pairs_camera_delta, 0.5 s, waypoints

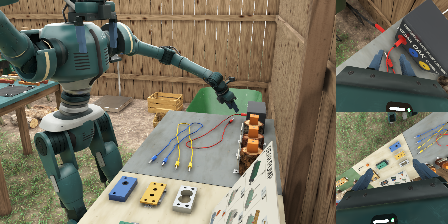R -200 -191 884, 1 94 35, 56 -29 78, 110. L 351 -19 1623, 54 69 49, 38 32 -87, 46. Base. Camera 626, -1 -94 -35

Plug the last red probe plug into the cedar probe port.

R: position x=+0 y=+0 z=+0 | L: position x=-17 y=+15 z=-9 rotation rx=-0.4 ry=-27.4 rz=-10.1 | base forward=+0 left=+0 turn_left=+0.0
